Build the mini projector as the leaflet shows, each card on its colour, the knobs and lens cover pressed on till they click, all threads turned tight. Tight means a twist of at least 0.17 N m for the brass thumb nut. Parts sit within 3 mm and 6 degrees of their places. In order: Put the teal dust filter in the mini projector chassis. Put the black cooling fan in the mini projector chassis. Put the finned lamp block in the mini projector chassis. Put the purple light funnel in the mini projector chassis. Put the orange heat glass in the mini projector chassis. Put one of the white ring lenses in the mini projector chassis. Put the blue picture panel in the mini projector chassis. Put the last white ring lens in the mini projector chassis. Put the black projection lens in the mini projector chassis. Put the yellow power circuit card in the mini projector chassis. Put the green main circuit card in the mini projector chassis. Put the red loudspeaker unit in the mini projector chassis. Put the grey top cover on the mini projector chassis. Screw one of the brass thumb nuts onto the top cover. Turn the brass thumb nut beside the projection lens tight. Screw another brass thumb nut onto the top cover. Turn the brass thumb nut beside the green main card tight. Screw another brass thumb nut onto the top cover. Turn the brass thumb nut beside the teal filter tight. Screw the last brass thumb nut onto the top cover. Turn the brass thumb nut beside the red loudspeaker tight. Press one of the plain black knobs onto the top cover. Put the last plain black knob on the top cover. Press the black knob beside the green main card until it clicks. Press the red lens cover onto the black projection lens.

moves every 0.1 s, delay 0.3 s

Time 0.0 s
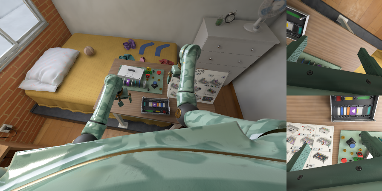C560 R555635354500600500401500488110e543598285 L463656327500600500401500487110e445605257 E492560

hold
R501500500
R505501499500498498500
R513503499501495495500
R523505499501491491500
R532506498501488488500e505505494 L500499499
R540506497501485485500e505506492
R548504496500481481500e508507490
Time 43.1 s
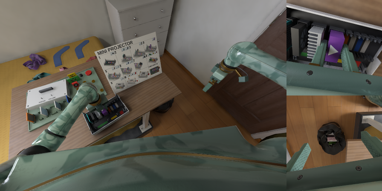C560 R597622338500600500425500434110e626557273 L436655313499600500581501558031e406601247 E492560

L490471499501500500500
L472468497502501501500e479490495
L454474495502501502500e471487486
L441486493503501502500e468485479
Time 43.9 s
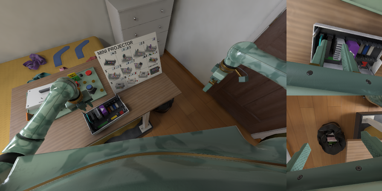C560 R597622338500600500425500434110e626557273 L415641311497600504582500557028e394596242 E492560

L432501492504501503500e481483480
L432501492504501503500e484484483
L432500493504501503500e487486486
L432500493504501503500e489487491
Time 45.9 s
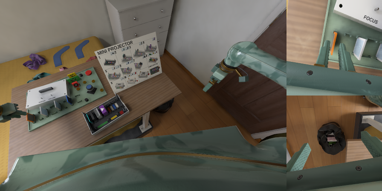C560 R597622338500600500425500434110e626557273 L325645302486596523586500551020e374578232 E492560

hold
hold
L500500499500500500480
hold
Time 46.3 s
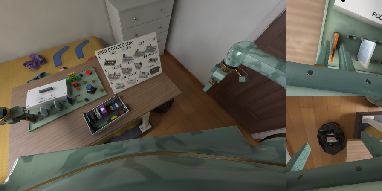C560 R597622338500600500425500434110e626557273 L325653302486596523586501551020e377581235 E492560

hold
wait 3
L500487500
L502473500
L510460501
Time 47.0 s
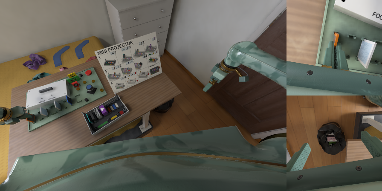C560 R597622338500600500425500434110e626557273 L325653302486596523586501551003e377581235 E492560

L520455502e492489479
L538462505500499499500
L554475507
L564488509500499499500
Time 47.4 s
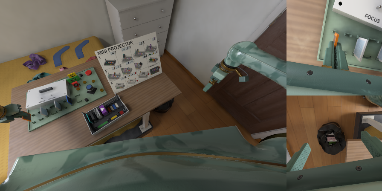C560 R597622338500600500425500434110e626557273 L327643302485596523586501552003e375578230 E492560

L567495509500499499500e506508495
L567500509499499499500e509513501
L568501509500499499500e510515506
L568501510500499499500e512517511
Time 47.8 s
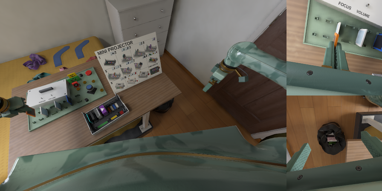C560 R597622338500600500425500434110e626557273 L346632305485596523585501553003e374576222 E492560

L568500510500499499500e515519516
L567500510500499499500e519521520
L568500510500499499500e523523522
L567500509500499500500e527524525
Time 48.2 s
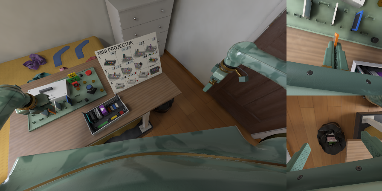C560 R597622338500600500425500434110e626557273 L374632308485596522584501554003e378582224 E492560

L567500509500499500500e531525527
L565500509500499499500e535524527
L564500509500499499500e539522527
L558500508e539518524
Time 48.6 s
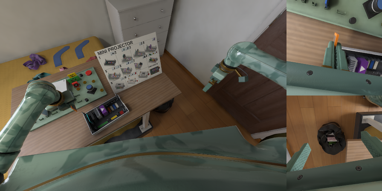C560 R597622339500600500425500434110e626558273 L403632312484596522583501556003e387592233 E492560

L550500507500499500500
L539500505
L528500504
L515500501500500499500
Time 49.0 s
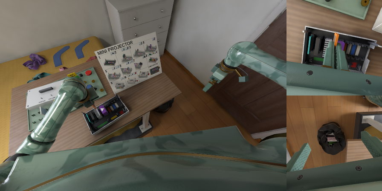C560 R597622338500600500425500434110e626557273 L429632316484596522582500557003e403601244 E492560

L505499500
hold
hold
L499509500
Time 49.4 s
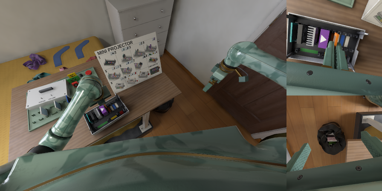C560 R597622338500600500425500434110e626557273 L441632317484596522582501558003e412603249 E492560

L499519500
L499526499
L500528499
L500525499
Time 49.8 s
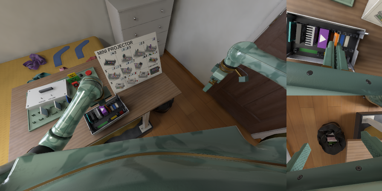C560 R597622338500600500425500434110e626557273 L441635317485596521582500558003e412603249 E492560

L500522500
L500519500
L500517499500499500500
L500515499
